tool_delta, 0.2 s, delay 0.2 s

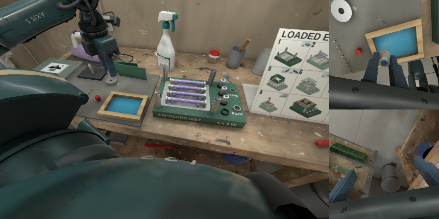R 449 263 -82, 1 100 0, -42 0 91, 110. L -191 268 398, 0 100 0, 77 0 -63, 19. Base. Head 36 50. Camera 425, 0 77 64, 100 0 0

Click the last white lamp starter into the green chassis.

R500500500 L547593493499500507481 B500500500 E499500
